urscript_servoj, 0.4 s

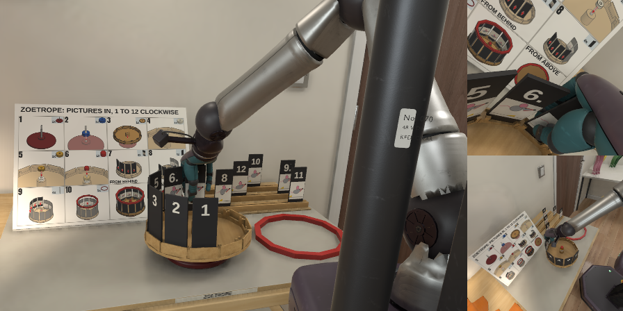R joints -22 37 25 99 -80 30 87, 517 340 107, 6 -3 -100, 95 30 5, 0, tips 15 39 124, 21 56 125, 4 54 125, -13 50 122, -28 52 109. Torso joints 667. Base. Camera -407 314 460, 96 -7 -26, -5 -100 8
servoj([-0.3859, 0.6435, 0.4397, 1.7344, -1.3902, 0.5257, 1.5129])
rq_move(255)
set_thumb([0.015, 0.039, 0.124])
set_index([0.021, 0.056, 0.125])
set_middle([0.004, 0.054, 0.125])
set_ring([-0.013, 0.050, 0.122])
set_little([-0.028, 0.052, 0.109])
set_torso([0.667])
set_base([0.000, 0.000, 0.0000])

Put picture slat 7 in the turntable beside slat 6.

servoj([-0.3110, 0.6657, 0.5196, 1.7290, -1.4020, 0.4039, 1.3115])
set_thumb([0.016, 0.045, 0.123])
set_index([0.021, 0.051, 0.123])
set_middle([0.004, 0.052, 0.125])
set_ring([-0.013, 0.049, 0.121])
